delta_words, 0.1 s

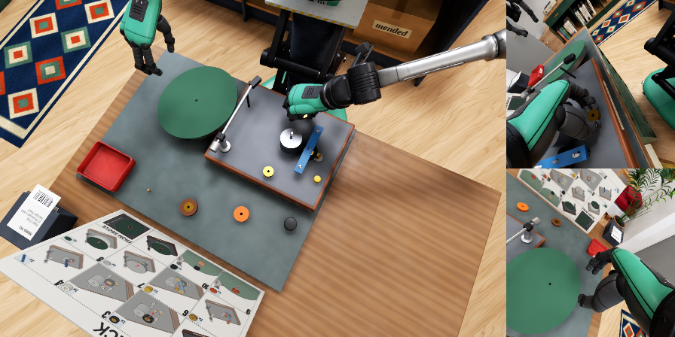R -238 537 435, 0 100 1, -47 1 -88, 48, tips 15 15 125, 24 79 126, 7 79 125, -10 40 66, -21 39 59. L 82 674 361, -1 100 -2, 93 0 -37, 18, tips 15 -26 125, 24 -59 126, 6 -59 125, -10 -40 64, -21 -39 58. Base. Camera 1588, -6 95 30, 100 6 0

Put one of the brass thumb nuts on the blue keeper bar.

R left 1 open 1t500500500i500500500m500501500r500500499l500500500 L left 1 up 3 away 1 tipaway 0 close 15t501481495i498508497m500507497r500500497l501499498 B500500500
